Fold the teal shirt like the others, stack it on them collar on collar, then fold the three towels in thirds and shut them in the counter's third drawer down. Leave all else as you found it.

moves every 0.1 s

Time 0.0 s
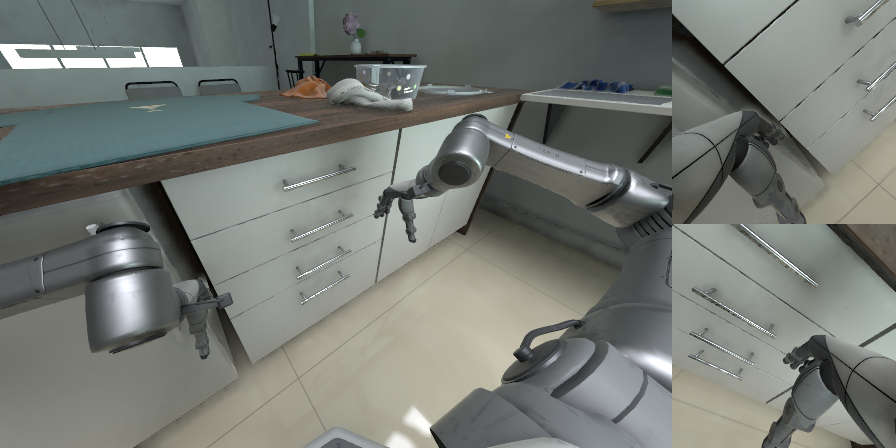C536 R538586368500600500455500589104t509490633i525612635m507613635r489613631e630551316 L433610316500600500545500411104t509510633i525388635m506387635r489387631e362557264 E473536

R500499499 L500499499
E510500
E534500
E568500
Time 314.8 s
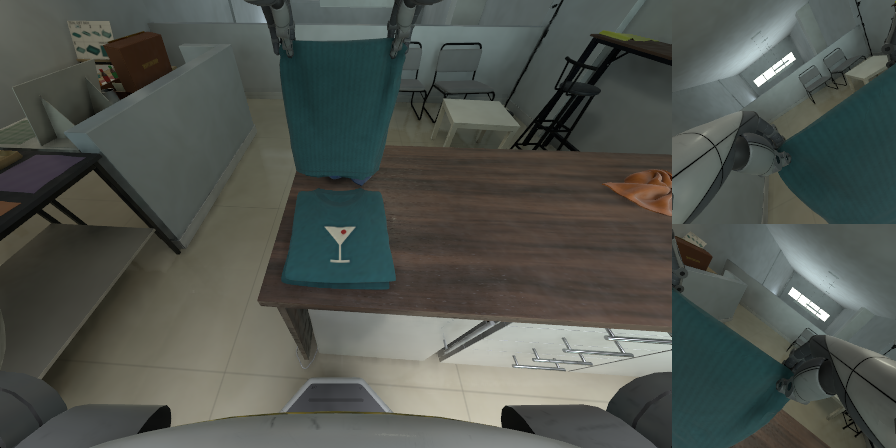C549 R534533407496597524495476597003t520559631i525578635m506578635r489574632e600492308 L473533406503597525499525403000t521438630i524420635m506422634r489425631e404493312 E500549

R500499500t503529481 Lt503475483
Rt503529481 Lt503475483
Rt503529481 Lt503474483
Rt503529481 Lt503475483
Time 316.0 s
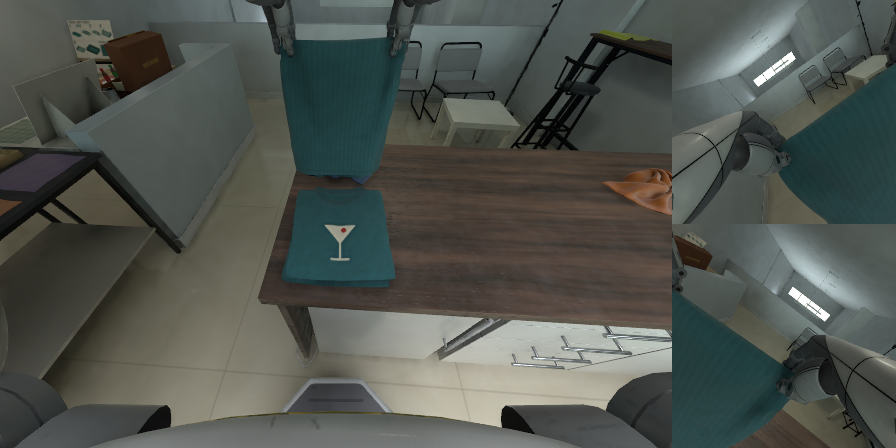C549 R534533409496597524495476597003t520559631i525578635m506578635r489574632e599492309 L473533408503597525499525403000t521438630i524420635m506422634r489425631e405494312 E500549

R500498508t503529481 L500498508t503475483 B490500500
R500499510t503529481 L499499511t503475483 B489500500
R500500512t503529481 L499500512t503475483 B487500500
R500499513t503529481 L500500512t503475483 B486500500
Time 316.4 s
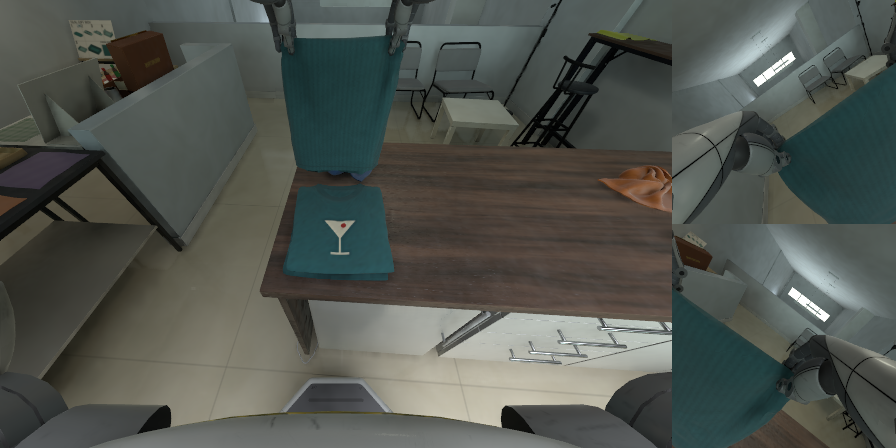C549 R534533414496597524495476597003t520559631i525578635m506578635r489574632e596494312 L473533413503597525499525403000t521438630i524420635m506422634r489425631e407495315 E500549

R500498513t503529481 L500498512t503475483 B485500500
R500498513t503529481 L500497513t503475483 B484500500
R500499514t503529481 L500499515t503475483 B483500500
R500499515t503529481 L500500515t503475483 B483500500
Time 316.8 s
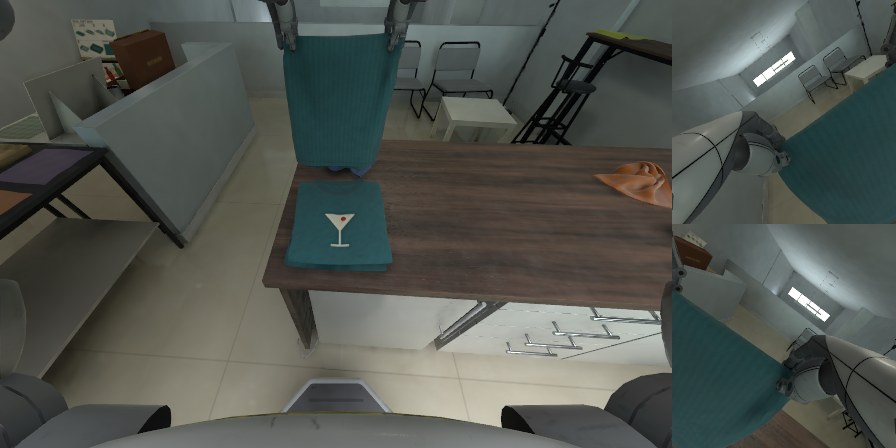C549 R534533421496597524495476597003t520559631i525578635m506578635r489574632e592497315 L473533419503597524499525403000t521438630i524420635m506422634r489425631e411498318 E500549

R499499515t503529481 L500499515t503475483 B484500500
R499499515t503529481 L500499515t503475483 B484500500
R500499515t503529481 L499499515t503475483 B484500500
R500499514t503529481 L499499514t503475483 B484500500
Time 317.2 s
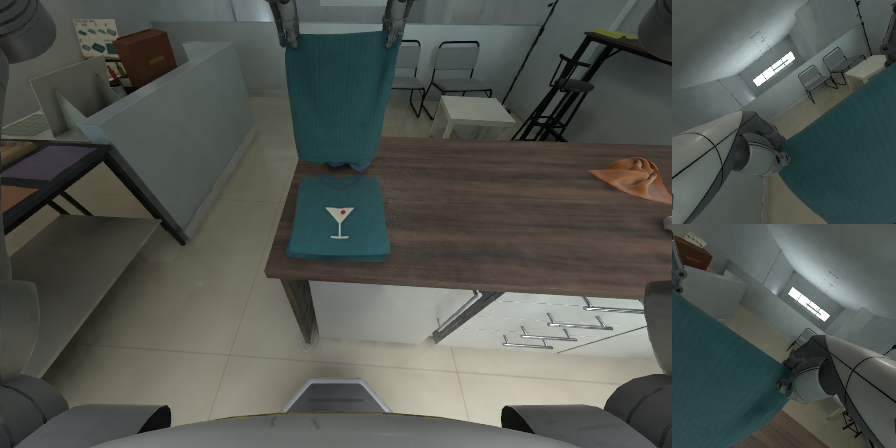C549 R534533428496597524495476597003t520559631i525578635m506578635r489574632e588500319 L473533427503597524499524403000t521438630i524420635m506422634r489425631e416501322 E500549

R500498512t503529481 L500498512t503475483 B485500500
R500498511t503529481 L501498512t503475483 B486500500
R500499511t503529481 L500499511t503475483 B487500500
R500500510t503529481 L500500510t503475483 B488500500
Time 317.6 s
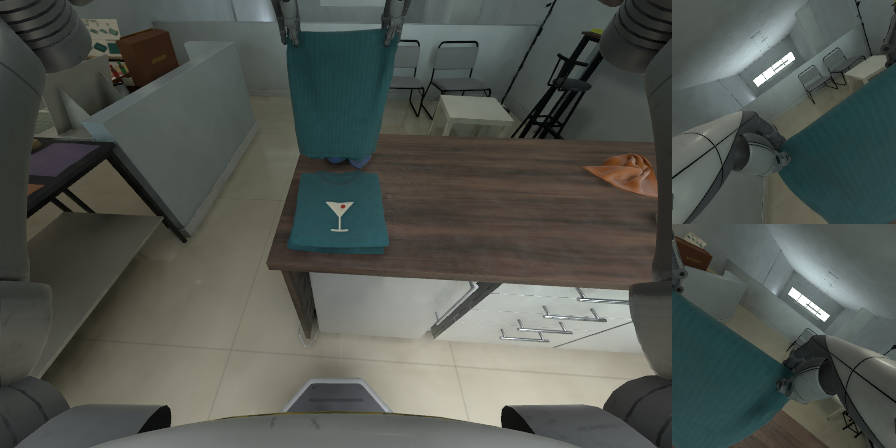C549 R534533434496597524495476597003t520559631i525578635m506578635r489574632e583503323 L473533432503597524499525403000t521438630i524420635m506422634r489425631e421504325 E500549

R500500509t503529481 L499499509t503475483 B490500500
R500498507t503529481 L500498506t503475483 B491500500
R500498505t503529481 L500498505t503475483 B493500500
R500499502t503529481 L500499503t503475483 B495500500
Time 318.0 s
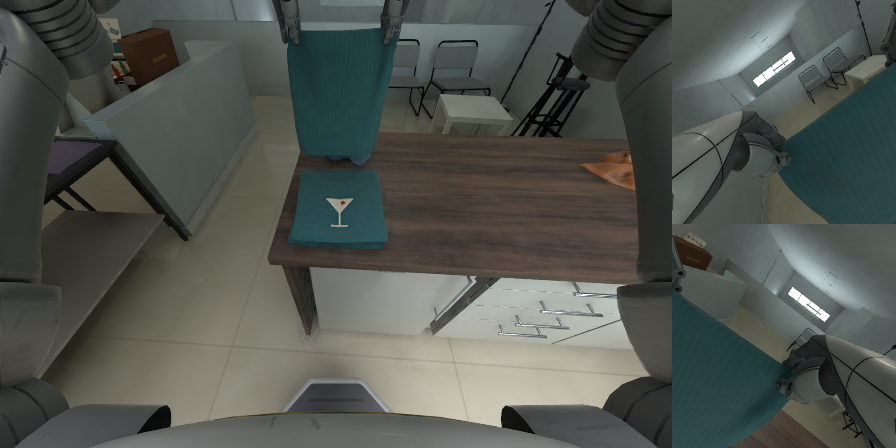C549 R535533438496597524495476597003t520559631i525578635m506578635r489574632e579506325 L473533436503597525499525403000t521438630i524420635m506422634r489425631e425506326 E500549

R499499500t503529481 L500499501t503475483 B497500500
Rt503529481 Lt503475483
R500499499t503529481 Lt503475483
Rt503529481 Lt503475483
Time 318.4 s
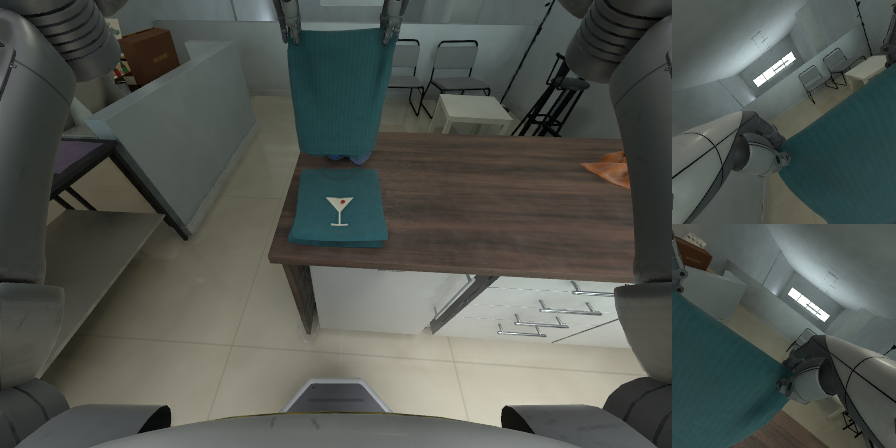C549 R534533438496597524495475597003t520559631i525578635m506578635r489574632e578506325 L473533437503597525499525403000t521438630i524420635m506422634r489425631e425506327 E500549

Rt503529481 Lt503475483
R500498497t503529481 Lt503475483
Rt503529481 Lt503475483
Rt503529481 Lt503475483
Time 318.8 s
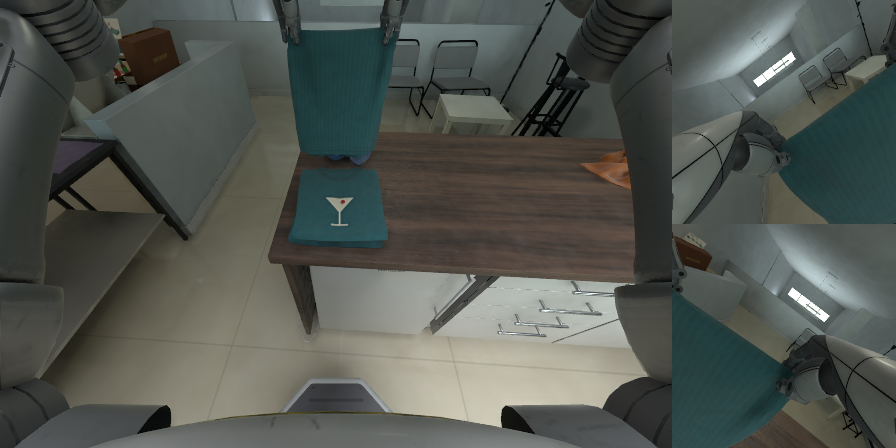C549 R534533438496597525495475597003t520559631i525578635m506578635r489574632e578506325 L473533437503597525499525403000t521438630i524420635m506422634r489425631e425506326 E500549

Rt503529481 Lt503475483
Rt503529481 Lt503475483
Rt503529481 Lt503475483
Rt503529481 Lt503475483
Rt503529481 Lt503475483
Rt503529481 Lt503475483
Rt503529481 Lt503475483
Rt503529481 Lt503475483
Rt503529481 Lt503475483
Rt503529481 Lt503475483
Rt503529481 Lt503475483
Rt503529481 Lt503475483
Rt503529481 Lt503475483
Rt503529481 Lt503475483
Rt503529481 Lt503475483
Rt503529481 Lt503475483
Rt503529481 Lt503475483
Rt503529481 Lt503475483
Rt503529481 Lt503475483
Rt503529481 Lt503475483
Rt503529481 Lt503475483
R500501497t503529481 L500501497t503475483
R500508494t503529481 L500507494t503475483
R500514490t503529481 L499514491t503475483
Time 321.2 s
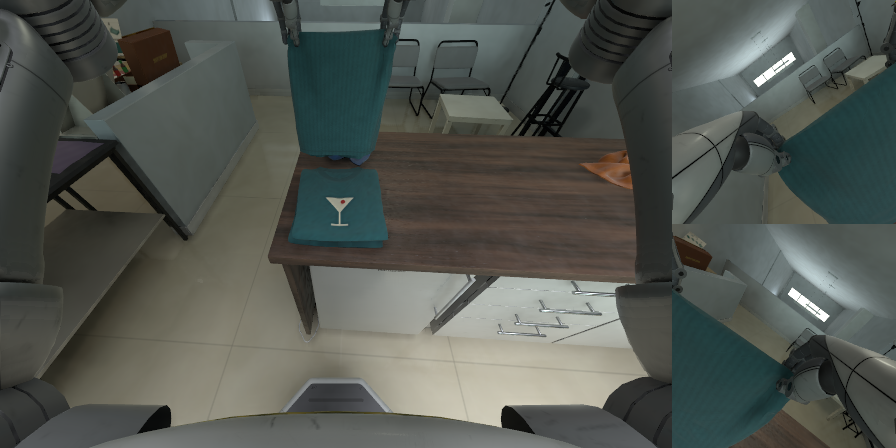C549 R534534438496597525495475597003t520559631i525578635m506578635r489574632e580506325 L473535436503597525499525403000t521438630i524420635m506422634r489425631e424506326 E500549

R500517489t503529481 L500517489t503475483
R500516488t503529481 L500516489t503475483
R500513486t503529481 L500512486t503475483
R500507483501500500500t503529481 L500508483t503475483
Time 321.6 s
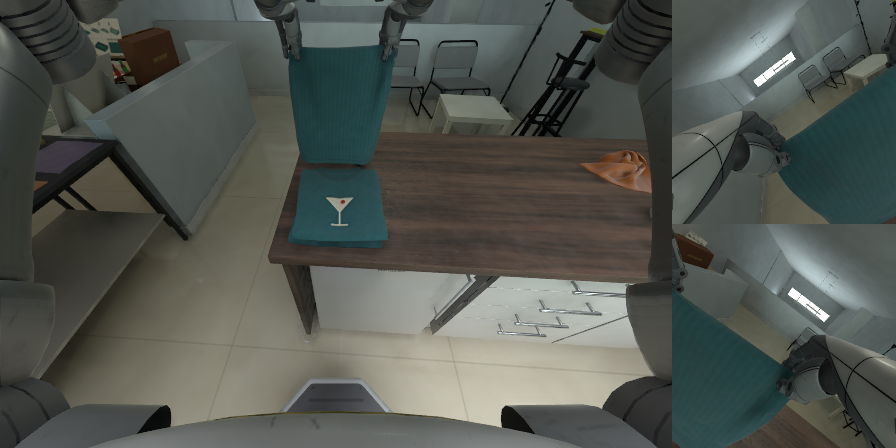C549 R534542433496597525495475597003t520559631i525578635m506578635r489574632e586506323 L473542432503597525499525403000t521438630i524420635m506422634r489425631e418506325 E500549

R499504481t503529481 L500504481501500500500t503475483
R499503480t503529481 L499504481t503475483
R500504481500500500500t503529481 L499504481501500500500t503475483
R500506482501500500500t503529481 L500505482t503475483
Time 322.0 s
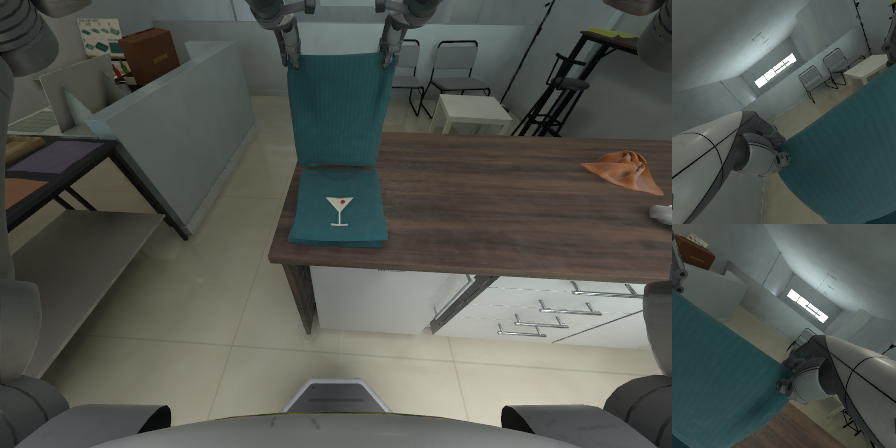C549 R534544426496596526495473596003t520559631i525578635m506578635r489574632e592502319 L473544425503596527499527404000t521438630i524420635m506422634r489425631e412503322 E500549

R500508482t503529481 L500507482501500500500t503475483
R500508482501500500500t503529481 L500508482t503475483
R499508482t503528481 L500509482501500500500t503475483
R499509482501500500500t503528481 L499509482t503475483
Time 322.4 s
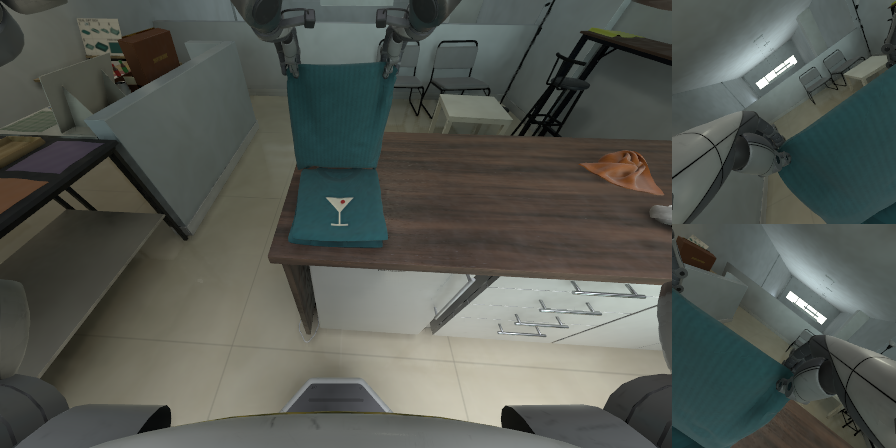C549 R534547420496596528495472596003t520559631i525578635m506578635r489574632e596500315 L473547419503596528499528404000t521437630i524420635m506422634r489425631e407501319 E500549

R500509482501500500500t503528481 L499509482501500500500t502475483
R500509482501500500500t503528481 L500509482501500500500t502475483
R500511482501500500500t503528481 L501511482501500500500t502475483
R499512483501500500500t503528481 L500512483501500500500t502475483
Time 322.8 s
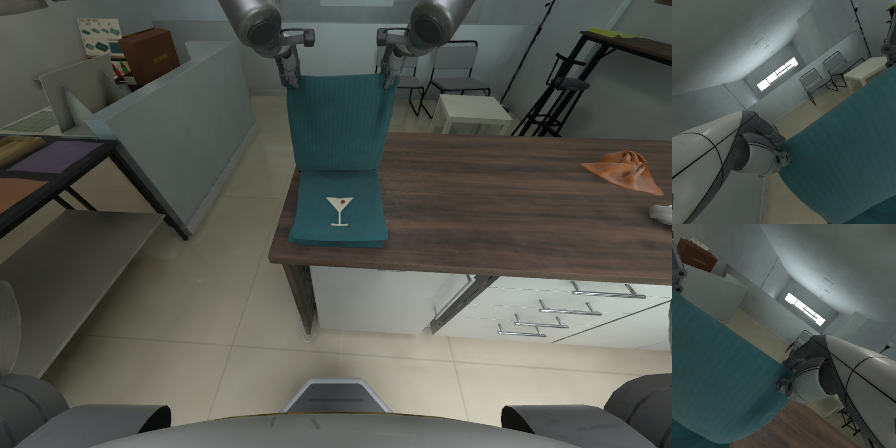C549 R534552413495595530495470595003t520559631i525578635m506578635r489574632e600499313 L473552411503595530499530405000t521437630i524419635m506422634r489425631e404500316 E500549

R499513484501500500500t503528481e502498498 L499513484501500500500t502475483
R500513485501500500500t503528481 L499513485501500500500t502475483
R500513484501500500500t503528481 L499513485501500500500t502475483
R500514484501500500500t503528481 L500513484501500500500t502475483
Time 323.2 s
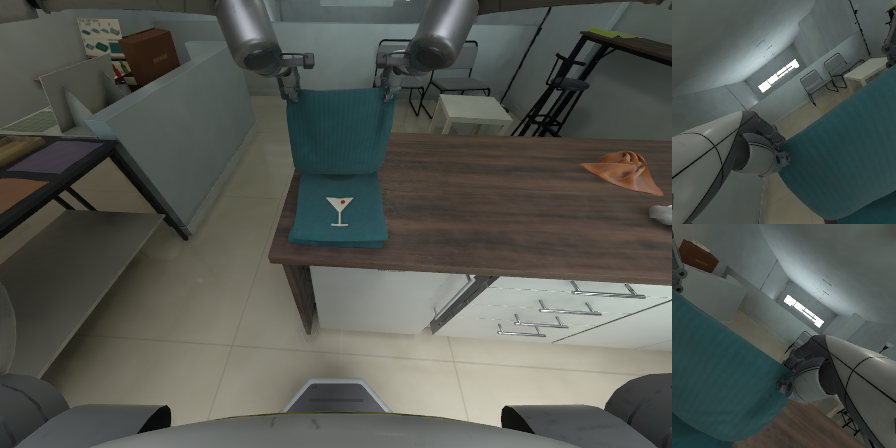C549 R534558407495595532495468595003t520559631i525578635m506578635r489574632e603498311 L473559405503595532499532405000t521437630i524419636m506422634r489425631e401501315 E500549

R499513484501500500500t503528481 L500513484501500500500t502475483
R500513484t503528481 L500513484501500500500t502475483
R500513484501500500500t503528481 L500514484501500500500t502475483
R499513484t503528481 L499514484501500500500t502475483e499501500
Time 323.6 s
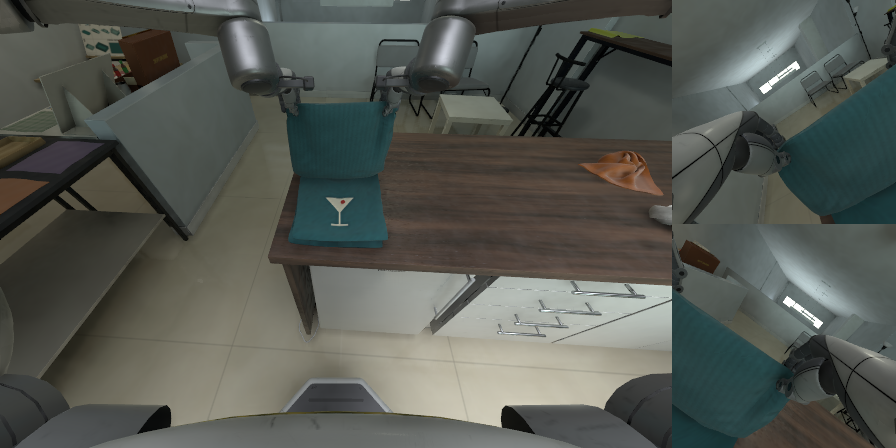C549 R534564400495594533495466594003t520559631i525578635m506578635r489574632e605498310 L473565399504594534499534406000t521437630i524419636m506422634r489425631e398501314 E500549

R499513484501500500500t503528481 L499513484501500501500t502475483
R500513484501500500500t503528481 L500513484501500501500t502475483
R500514484502500500500t503528481 L500514484502500500500t502475483
R500514484502500500500t503528481 L500514484502500500500t502475483
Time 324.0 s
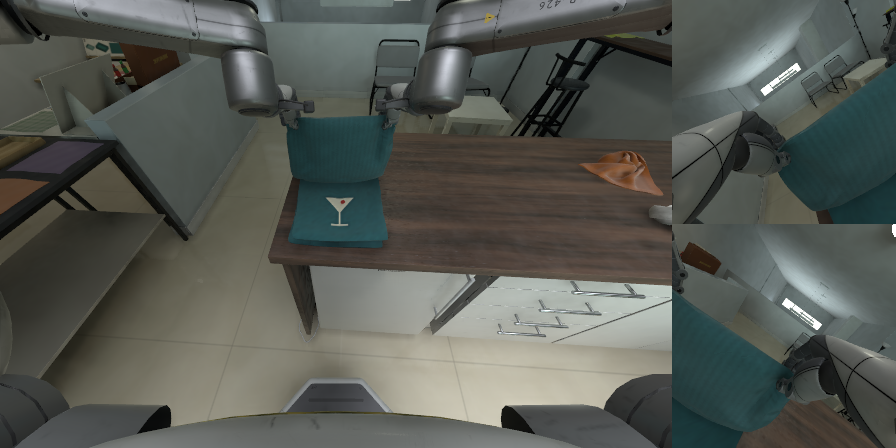C549 R534571394495593536495464593003t520559631i525578635m506578635r489574632e607500309 L473571393503593536499536407000t521437630i524419636m506422634r489425631e397502314 E500549

R499515483502500500500t503528481 L500514483502500500500t502475483
R499515483503500500500t503528481 L500514483502500500500t502475483
R499514483t503528481 L500515483503500500500t502475483
R500514483502501500500t503528482e499506504 L500515483503500500500t502475483
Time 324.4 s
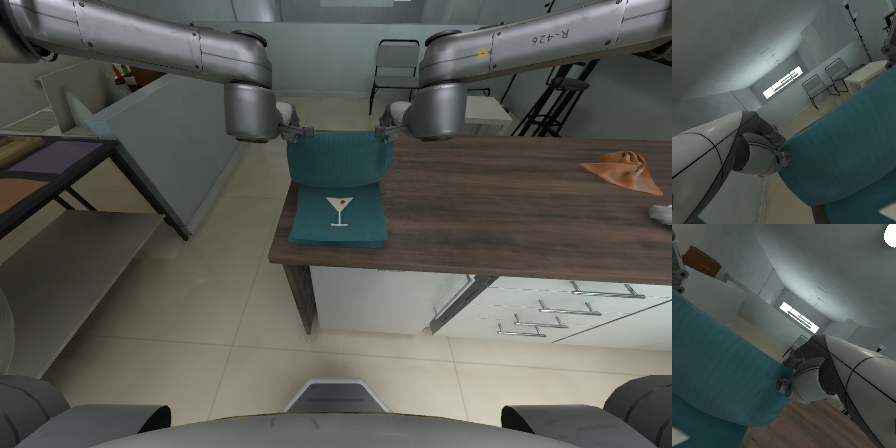C549 R533576389495592539495461592003t520559631i525578635m506578635r489574632e609503310 L473576387504592538499538408000t521437630i524419636m506422634r489425631e396504314 E500549

R500515483502501500500t503528482e499506504 L500515483502500500500t502475483
R499515483503500500500t503528482 L499514483502500500500t502475483
R499515483t503528481 L499515483502500500500t502475483
R499513485502500500500t503528481 L500513485502499500500t502475483
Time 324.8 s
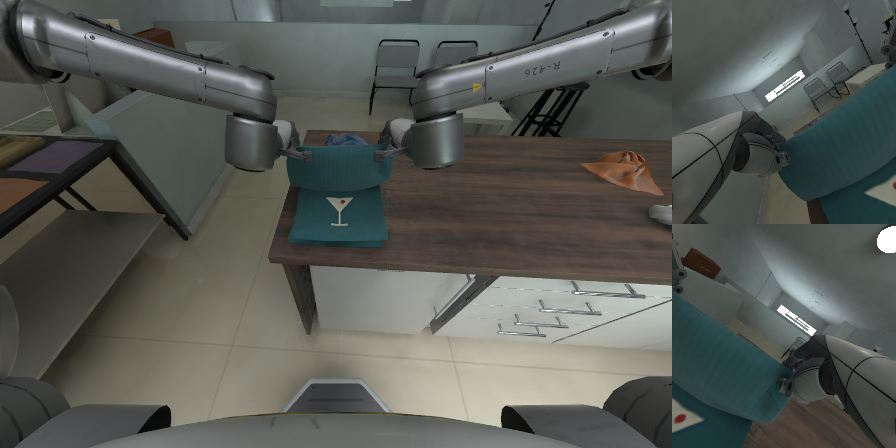C549 R533583381495591542496458591003t520559631i525578635m506578635r489574632e609505311 L472584380504591542499542409000t521437630i524419636m506422634r489425631e395507316 E500549

R500507491t503528482 L501508490t502475483
R500502496t503528482 Lt502475483
Rt503528482 Lt502475483
Rt503528482 Lt502475483
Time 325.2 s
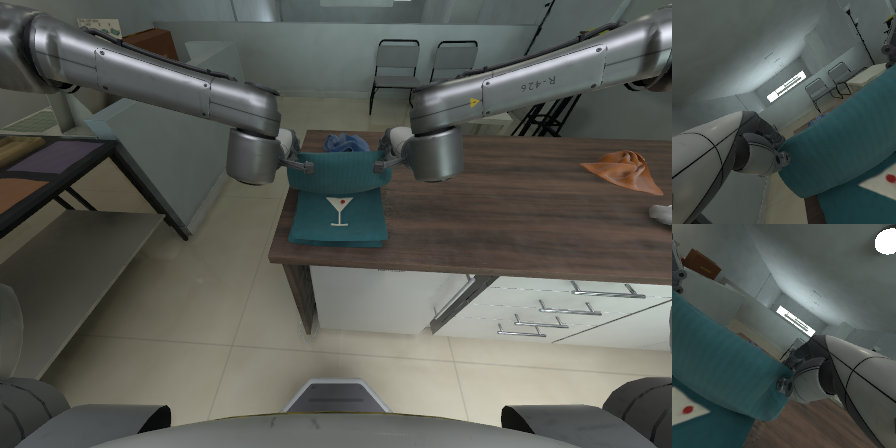C549 R533586379495590543496457590003t520559631i525578635m506578635r489574632e609507312 L472586378503590543500543410000t521437630i524419636m506422634r489425631e396509317 E500549

Rt503528482 Lt502475483
Rt503528482 Lt502475483
Rt503528481 L499499500t502475483
Rt503528481 L499499500501500500500t502475483
Rt503528482 Lt502475483
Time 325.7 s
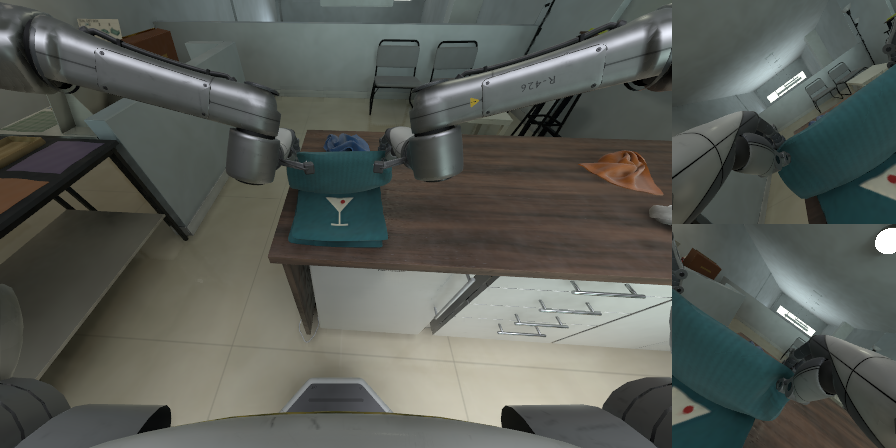C549 R533586379495590543496457590003t520559631i525578635m506578635r489574632e609507312 L472586378503590543500543410000t521437630i524419636m506422634r489425631e396509317 E500549

Rt503528482 Lt502475483
R500499499501500500500t503528482 Lt502475483
Rt503528482 Lt502475483
Rt503528482 Lt502475483
Rt503528482 Lt502475483
Rt503528482 Lt502475483
Rt503528482 Lt502475483
Rt503528482 Lt502475483
R500499498t503528482 L500499498t502475483
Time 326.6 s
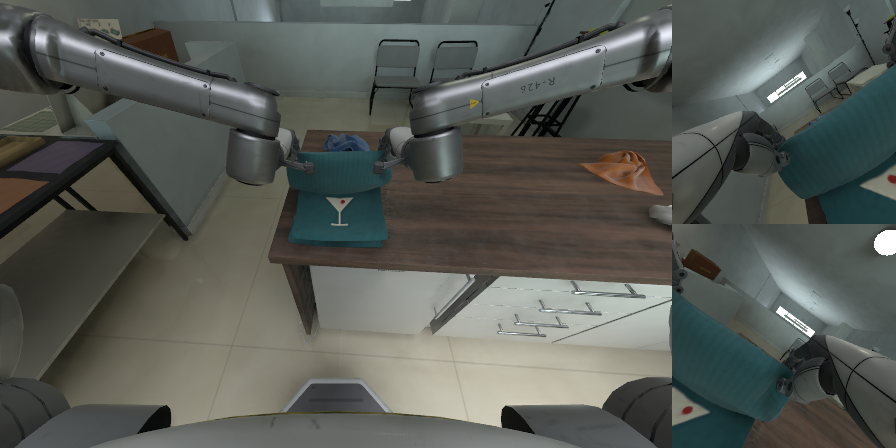C549 R533586379495590544496456590003t520559631i525578635m506578635r489574632e609507312 L472586378503590544500544410000t521437630i524419636m506422634r489425631e396509317 E500549

R500504494501500500500t503528482 L500504494501500500500t502475483
R500510489502500500500t503528482 L500510489502501500500t502475483
R499513486503500500500t503528482 L499513486503501500500t502475483
R499513485503500500500t503528482 L499513485503500500500t502475483
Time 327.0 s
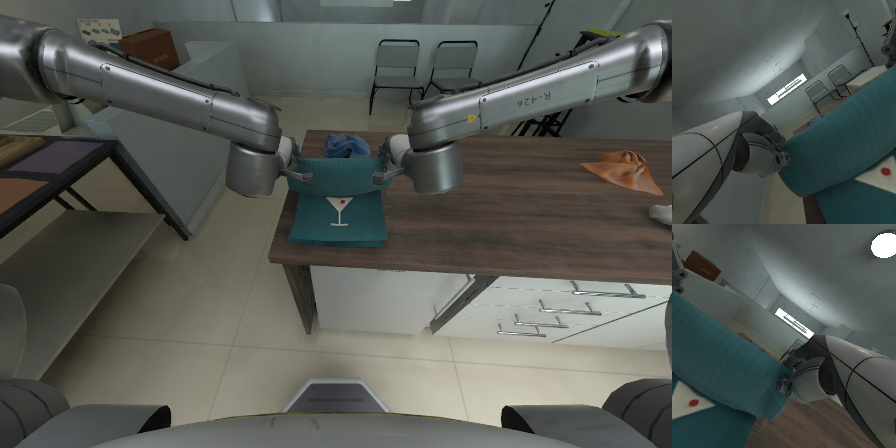C549 R533589376495589546496454589003t520559631i525578635m506578635r489574632e609510313 L472589375504589546499546411000t521437630i524419636m506422634r489425631e395511318 E500549

R500514485503500500500t503528482 L500514485503500500500t502475483
R500514486503500500500t503528482 L500514486503500500500t502475483e505508507
R500514486503500500500t503528482 L500513486t502475483e506509507
R499513486503500500500t503528482 L500513485502500500500t502475483
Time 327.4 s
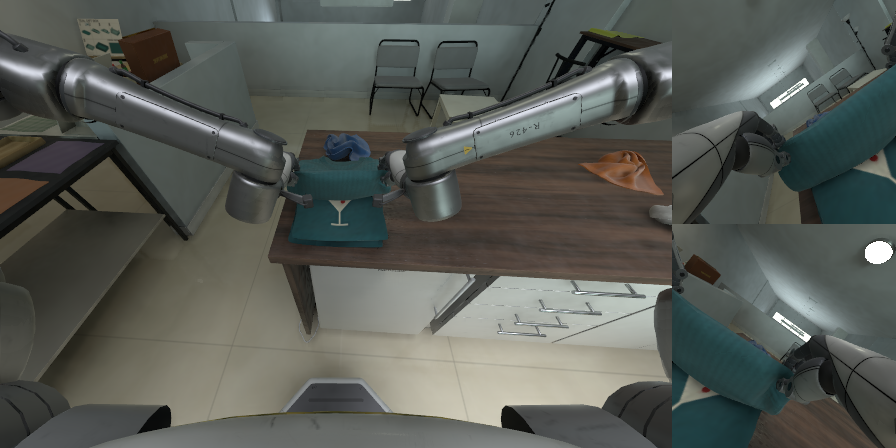C549 R533595370495587549496450587003t520559631i525578635m506578635r489574632e609515316 L472595370504587549499549413000t521437629i524419636m506422634r489425631e397515320 E500549

R499514486503500500500t503528482 L499513485503500500500t502475483
R498514486503500500500t503528482e492511509 L499514486503500500500t502475483
R496514486502500501500t503528482e470488513 L500512488503500500500t502475483
R496512488502500501500t503528482e440461516 L500510489t502475483
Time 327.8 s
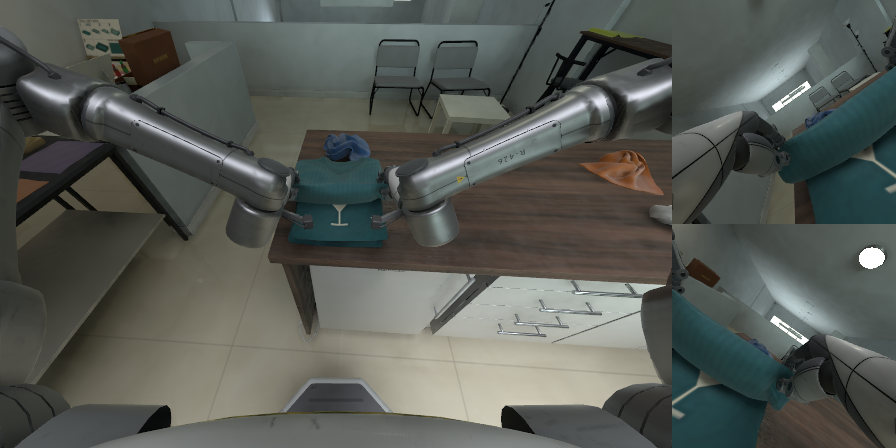C549 R532601365494585553496447585003t520559631i525578635m506578635r489574632e603516320 L472601364504585552499553415000t521437629i524419636m506422634r489425631e398521323 E500549

R494513487t503528482e401445517 L498509491502500500500t502475483
R501509491502501499500t503528482e376447508 L499510489503500500500t502475483e515502508
R505507492504502498500t503528482e388472503 L500514486503500500500t502475483e556473515
R505509489506502498500t503528482e418502505 L501516485504500500500t502475483e586460517
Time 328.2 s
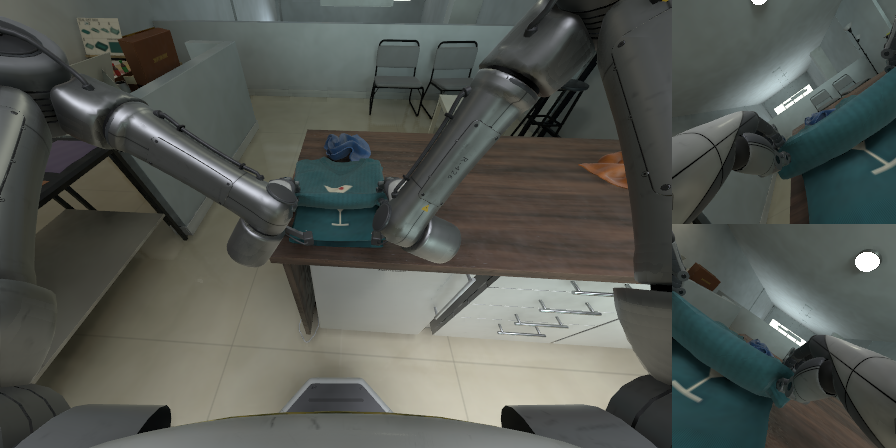C549 R533606361493583556496444583003t520559630i525578635m506578635r489574632e562498324 L473606360505583555499555417000t521437629i524419636m506422634r489425631e411519327 E500549

R505516485505501499500t503528482e445523509 L501515485505499501500t502475483e587474513
R503517486504501500500t503528482e464528510 L501514486504499501500t502475483e569494509
R499510491t503528482 L499508491503499501500t502475483e540502505
R498503496501500499500t503528482 Lt502475483
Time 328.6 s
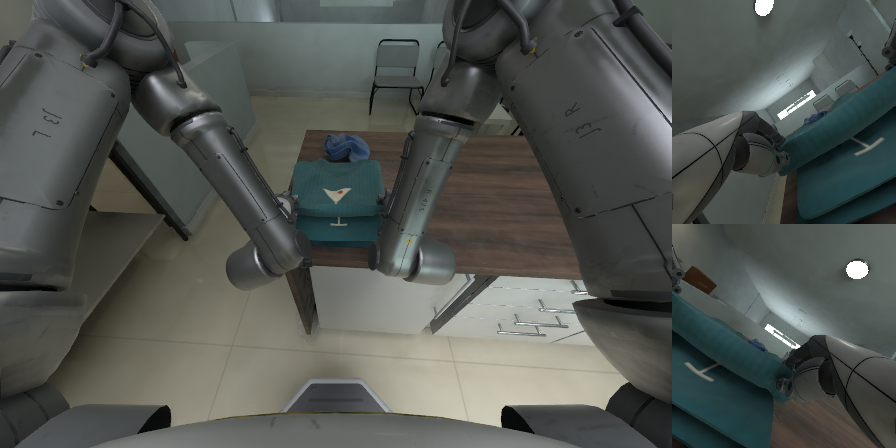C549 R532612357494579560497439579003t520559630i525578635m506579635r489574632e544507328 L471612355505580560499560420000t521437629i524419636m506422634r489425631e436513331 E500549

Rt503528482 Lt502475483
Rt503528482 L500499499t502475483
Rt503528482 Lt502475483
Rt503528482 Lt502475483
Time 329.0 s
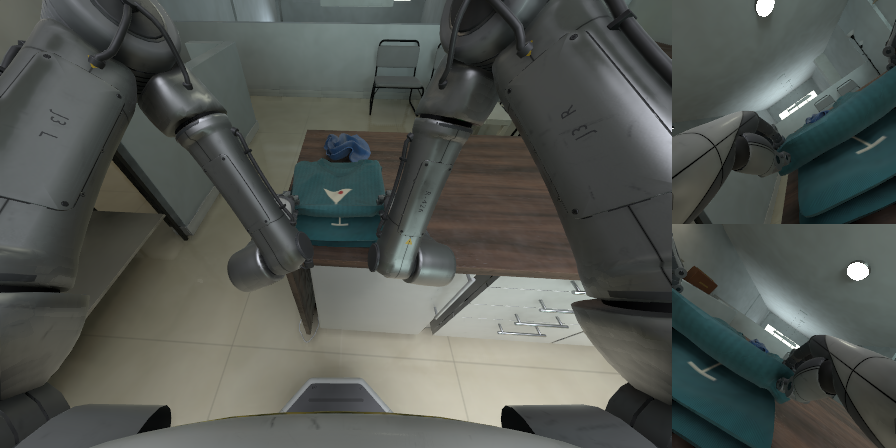C549 R533612357494579561496439579003t520559630i525579635m506579635r489574632e544507328 L471612355504579561499561420000t521437629i524419636m506422634r489425631e438513332 E500549

R501499499t503528482 L501499499t502475483
Rt503528482 Lt502475483
Rt503528482 Lt502475483
Rt503528482 Lt502475483
Rt503528482 Lt502475483
Rt503528482 Lt502475483
Rt503528482 Lt502475483
Rt503528482 Lt502475483
Rt503528482 Lt502475483
Rt503528482 Lt502475483
Rt503528482m500487496 Lt502475483
Rt503528482 Lt502475483
Rt503528482 L501500498t502475483
R500502496t503528482 L500503496499500500500t502475483
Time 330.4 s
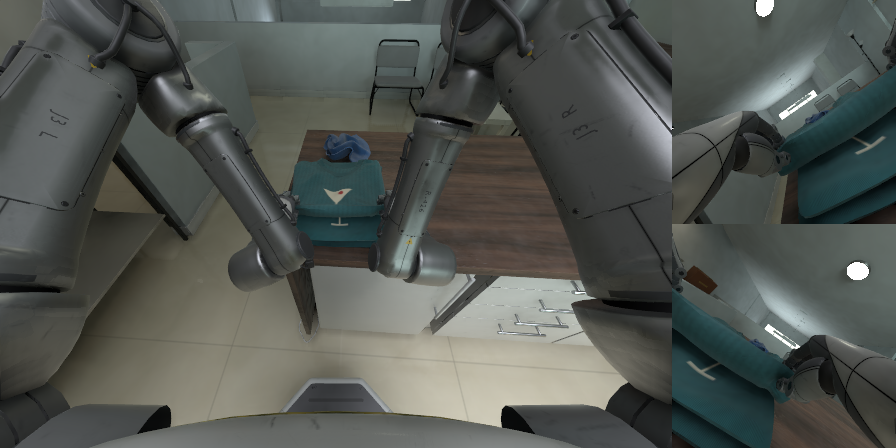C549 R533612357494579560496439579003t520560631i525579635m507579636r489574632e544507328 L472612355504580560499561420000t521437629i524419636m506422634r489425631e438514332 E500549

R500505493499500500500t503528482 L500505494498501500500t502475483
R500506492498501500500t503528482 L500507493498501500500t502475483
R499507492497501500500t503528482 L500508493498500500500t502475483
R499507492497500500500t503528482 L499508493498500500500t502475483
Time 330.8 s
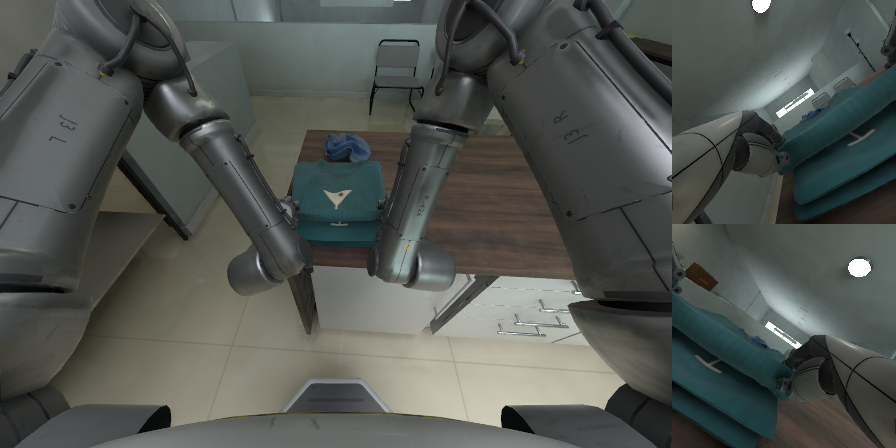C549 R533614354495581559497441581003t520560631i525579635m507579636r489574632e544510329 L472614353504581558498558419000t521437629i524419636m506422634r489425631e438516332 E500549

R499507492498500500500t503528482r500499500 L499506493498500500500t502475483
Rt503528482 L500504494t502475483
R500501497t503528482 L500501497499500500500t502475483
Rt503528482 Lt502475483
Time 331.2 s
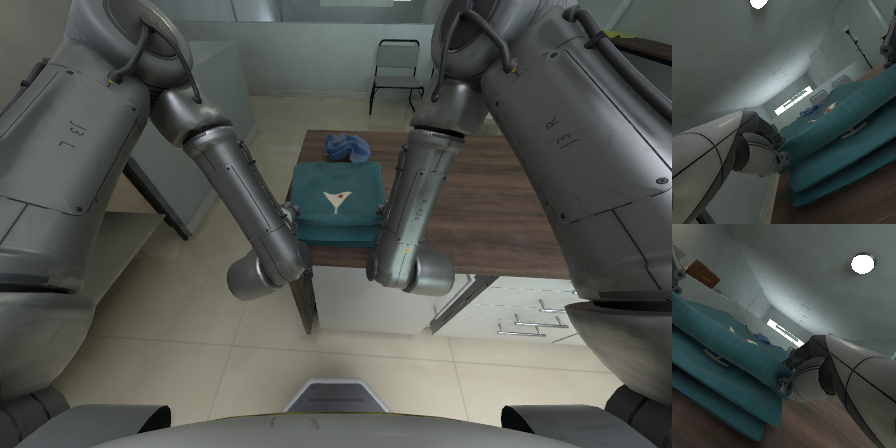C549 R532617352495582557497443582003t520559631i525579635m507579635r489574632e544511329 L472617351504583556498556417000t521437629i524419636m506422634r489425631e438518333 E500549

Rt503528482 Lt502475483
Rt503528482 Lt502475483
Rt503528482 Lt502475483
Rt503528482 Lt502475483
R499499498t503528482 Lt502475483
Rt503528482 Lt502475483
Rt503528482 Lt502475483
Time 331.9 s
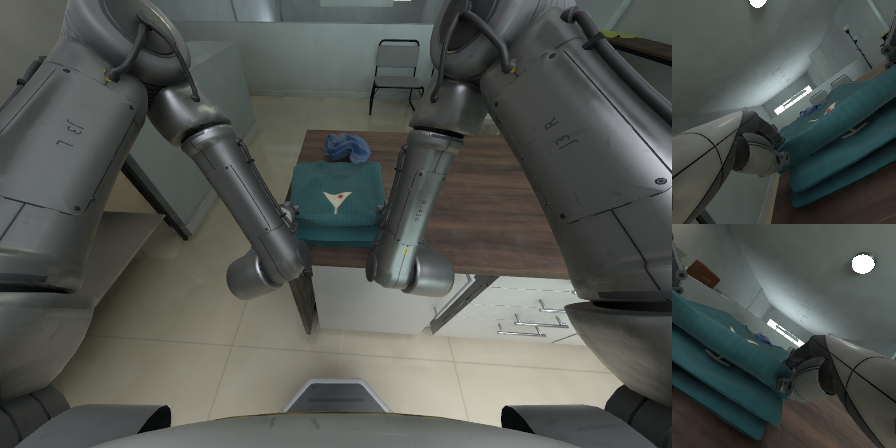C549 R532617352495582557497443582003t520559631i525579635m507579635r489574632e543512329 L471617351504583556498556417000t521437629i524419636m506422634r489425631e438517333 E500549

Rt503528482 Lt502475483
Rt503528482 Lt502475483
Rt503528482 Lt502475483
Rt503528482 Lt502475483
Rt503528482 Lt502475483
Rt503528482 Lt502475483
R500499499499500500500t502521486i498480494m499489496r500501500 L499499498t501482488i499522494m500508498r500499500
R500498499498500500500t497495499i499491498m500496498r500505500 L499498498499500500500t497508500i500512497m501502499r500495500
R500498498t495473503i499502499m500503499r500509500 L500497498t494533505i500501500m501496501r500492500
R500497497498500500500t493461503i500506500m500506500r500509500 L500497497499500500500t493538505i500496500m500494501r500492500
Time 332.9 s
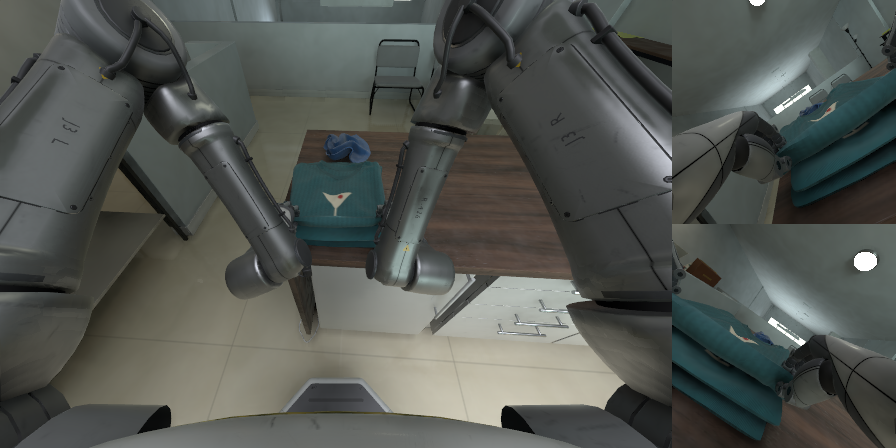C549 R532617352495583555497445583010t519550631i525576635m507577634r489579632e544510329 L471617351504583555498555417009t519449631i524424634m507422634r489420631e438516333 E500549

Rt493461502i500509501m500507501 L500497497498499500500t493539502i500491501
R501497499498500500500t497479500i500505501 Lt497520500i500495500m500497500
R501499498t498486500i500501500 L501498498499500501500
R501500498498500500500t498489501 L501498498499500501500t500501500
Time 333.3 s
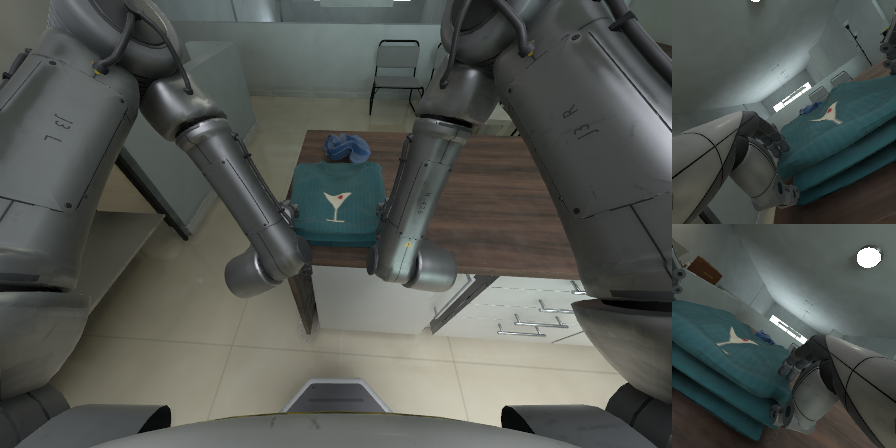C549 R532616351495585553497447585046t514522633i525584636m507584635r489584632e545507328 L471616350504584554499554416051t513483634i524416635m506416635r489416631e437515332 E500549

Rt498489501 L501498498499500500500t500499500
Rt499494501 L500498499t500498500
Rt500502500
Rt501505500
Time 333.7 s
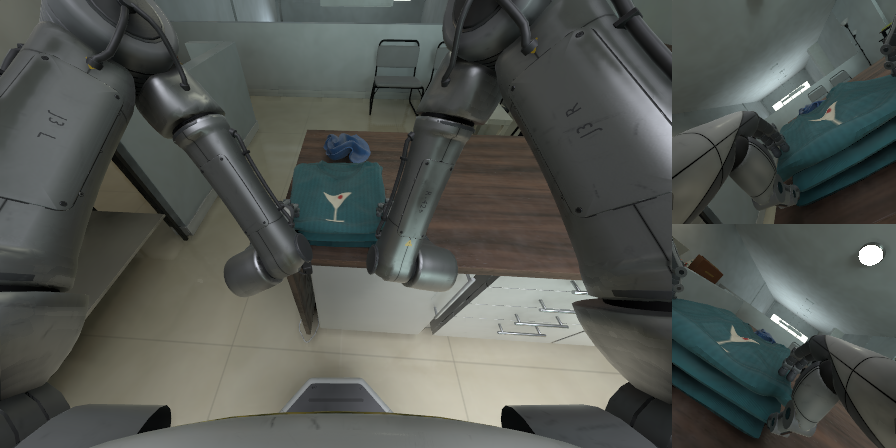C549 R532616351495585552497448585055t512513634i525584635m507584635r489584632e545507328 L471616350504585553499553415050t513482634i524416635m507416635r489416631e437514332 E500549

Rt501506500
R500499499t501506500
hold
R501498497498500500500t501504500 L500499497498500500500
R502497491493500499500 L498497490493500500500
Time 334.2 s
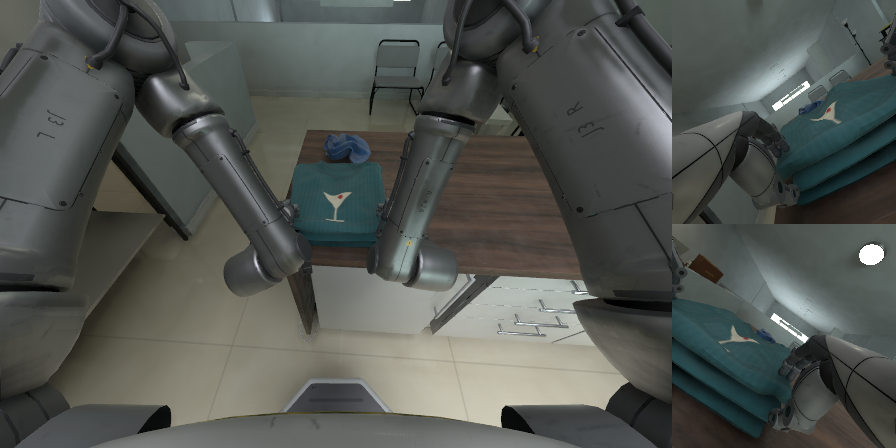C549 R532616351495586551497449586049t513519634i525584635m507584635r489584632e545506327 L471616350504586552499552414050t513482634i524416635m507416635r489416631e437513331 E500549

R504495484489500499500t500501500 L496495484488500500500
R504494480487500499500t500499500e520474489 L495494481486500500500
R505491482486500499500t500498500e532471486 L494492483486500500500
R507483490485500499500e541459477 L493484490485500501500
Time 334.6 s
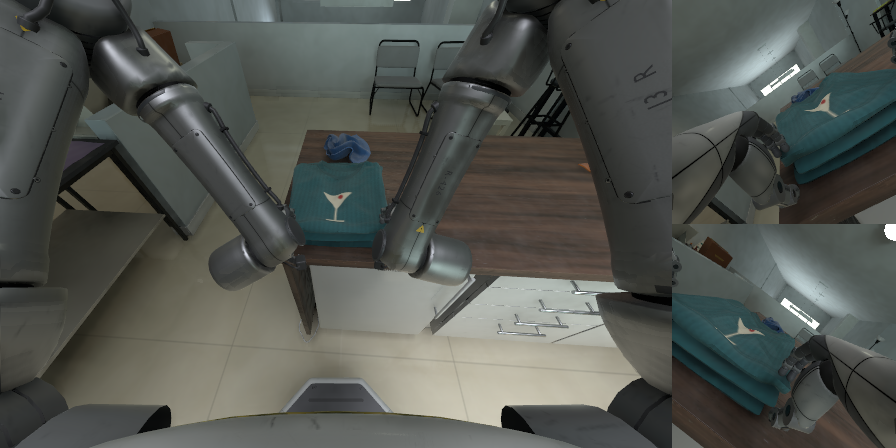C549 R534614343496594535496465594049t513519634i525584635m507584635r489584632e553496323 L469614343504594535499535406050t513482634i524416635m507416635r489416631e431504327 E500549

R509476495483500499500e544451466 L492476496483500501500e461454465
R509472497483500499500e541450458 L491471497482501501500e452458460
R507471499484500500500e532458458 L491471499484501500500e454468461
R506474506489500500500e525470467 L493474507490501499500e465479469
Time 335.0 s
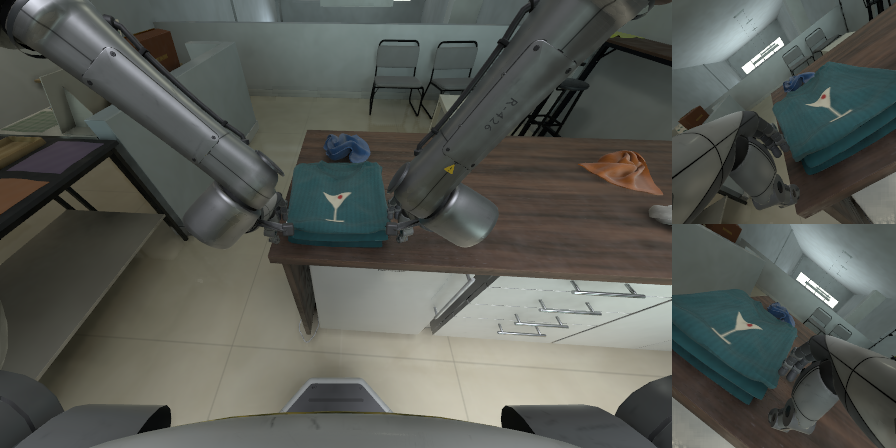C549 R538604341498599512496488599050t513518634i525584635m507584635r489584632e569477307 L465604341502599512498512401050t513482634i524416635m507416635r489416631e414487312 E500549

R507478513494500500500e520482476 L494478515494500499500e476487477
R509481517496501500500e515487481 L494481518496500500500e479493482
R510481516496501500500e510488482 L494481518496500500500e478498485
R509480515497500500500e510490484 L493480516497500500500e477502487
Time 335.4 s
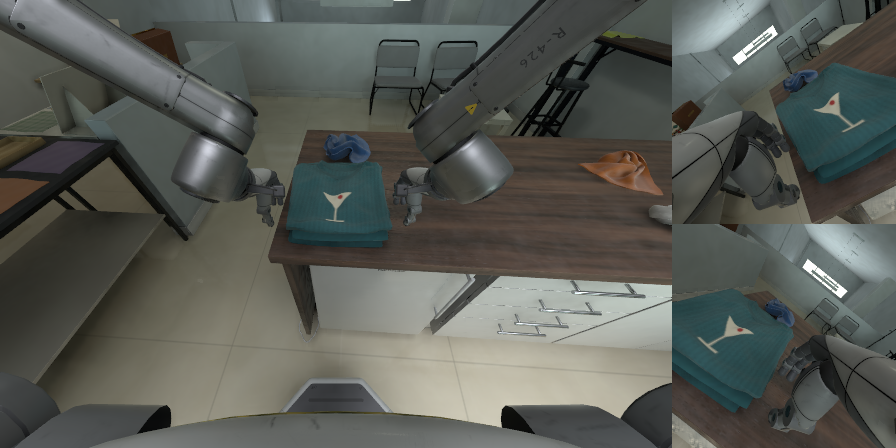C549 R541595347497600504497496600050t513518634i525584635m507584635r489584632e576470297 L463595347503600504497505400050t513482634i524416635m507416635r489416631e403483303 E500549

R508479515497500500500e522497488 L493480515497501500500e477505489
R508480515497501500500e532504491 L494480516497501500500e478508492
R508483514497500500500e531507494 L495482515497500500500e481509495
R505490508e518505498 L497490508
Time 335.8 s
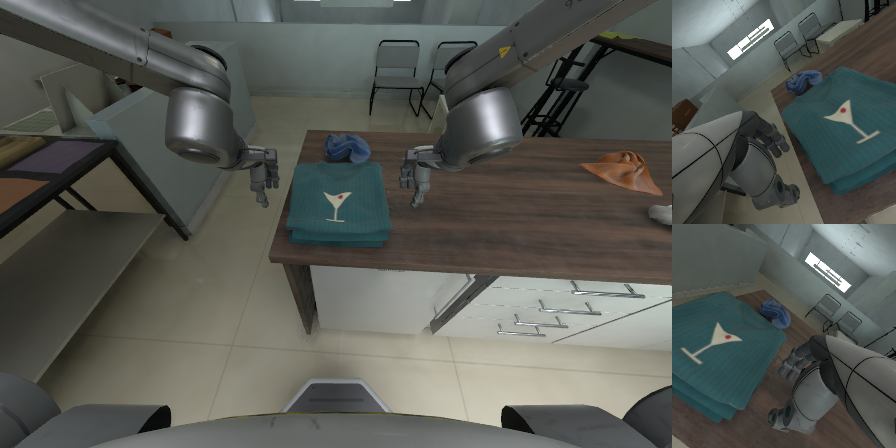C549 R544587354497600500497500600050t513518634i525584635m507584635r489584632e587469293 L460587354503600500497500400050t513482634i524416635m507416635r489416631e394485299 E500549

hold
hold
hold
L500499499
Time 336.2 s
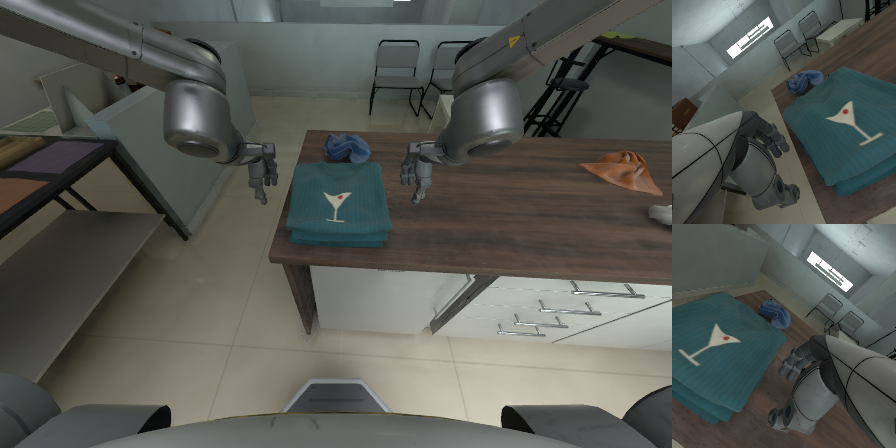C549 R545587354497600500497500600050t513518634i525584635m507584635r489584632e589470292 L460587355503600499497500400050t513482634i524416635m507416635r489416631e394485298 E500549

B500499500
B502494501
B505485504
B508474506
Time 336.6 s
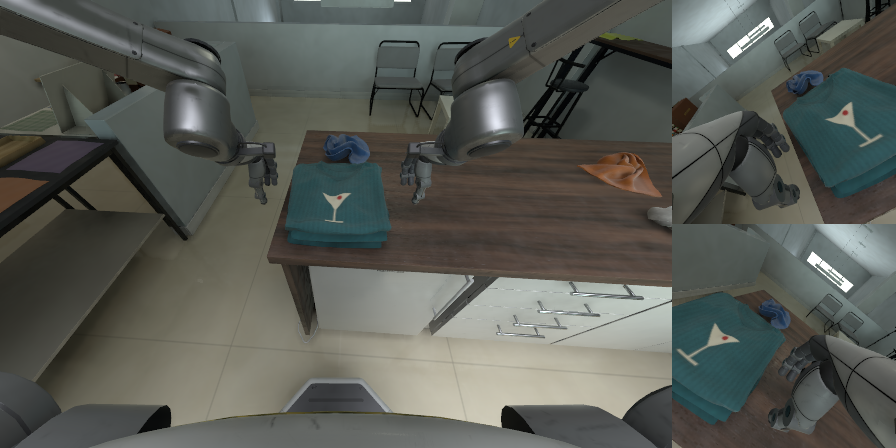C549 R545586355498600500497500600050t513518634i525584635m507584635r489584632e590470293 L460587355503600500497500400050t513482634i524416635m507416635r489416631e395485299 E500549

B510464508
B513456509
B515449511
B517443513
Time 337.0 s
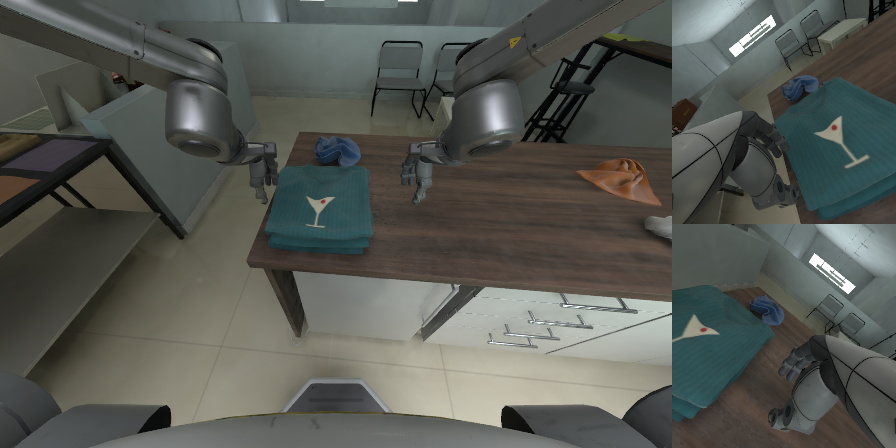C549 R545587355497600500497500600050t513518634i525584635m507584635r489584632e592470294 L460587355503600500497500400050t513482634i524416635m507416635r489416631e397485299 E500549

B518439514
B520436514
B520433514
B520433515
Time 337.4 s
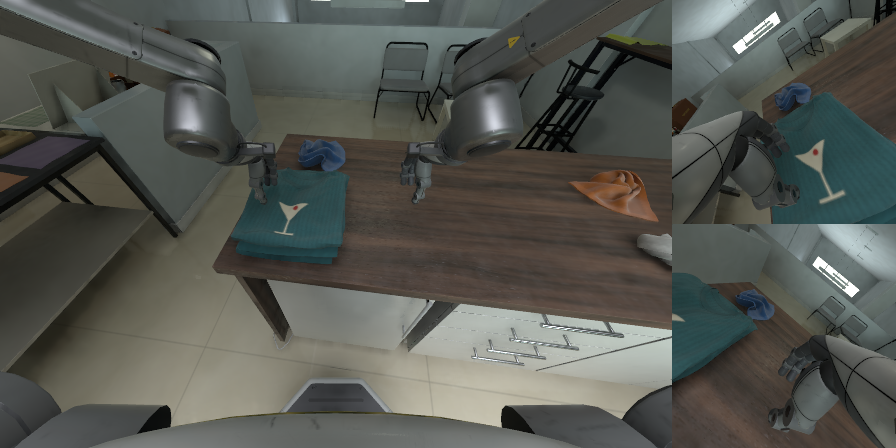C549 R545587354498600500497500600050t513518634i525584635m507584635r489584632e589470292 L460587355503600500497500400050t513482634i524416635m507416635r489416631e394485299 E500549

B520435515
B519438514
B518442512
B516447511
